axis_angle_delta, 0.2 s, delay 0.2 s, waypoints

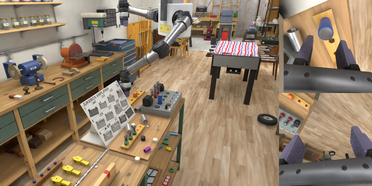R 415 -171 627, 0 0 -100, 0 -100 0, 94. L 572 263 143, 8 2 -100, 25 -97 0, 48. Base. Camera 988 1692 808, -32 -86 -41, -93 36 -2

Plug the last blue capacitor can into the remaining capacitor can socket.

right position: 0.0 0.0 -0.1; rotation: 0.98 0.17 0.11 0.1
left position: 0.1 0.1 -0.5; rotation: 0.42 -0.88 0.22 0.6
base: 0.0 0.0 0.0
